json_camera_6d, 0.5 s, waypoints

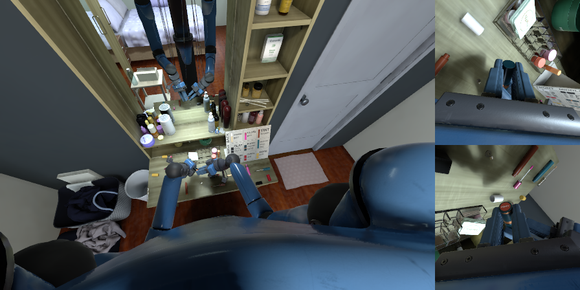R -102 152 847, -80 32 50, -35 43 -83, 18. L -144 128 846, 18 7 98, 63 -78 -6, 19. Base. Camera 893, 0 -53 -85
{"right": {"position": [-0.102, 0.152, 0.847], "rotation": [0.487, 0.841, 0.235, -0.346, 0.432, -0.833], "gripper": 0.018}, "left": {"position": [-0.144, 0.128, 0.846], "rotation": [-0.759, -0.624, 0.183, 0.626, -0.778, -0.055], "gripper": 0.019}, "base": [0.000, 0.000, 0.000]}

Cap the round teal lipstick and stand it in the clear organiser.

{"right": {"position": [-0.102, 0.153, 0.847], "rotation": [0.485, 0.842, 0.238, -0.345, 0.433, -0.833], "gripper": 0.033}, "left": {"position": [-0.144, 0.127, 0.846], "rotation": [-0.760, -0.621, 0.190, 0.623, -0.780, -0.055], "gripper": 0.000}, "base": [0.000, 0.000, 0.000]}
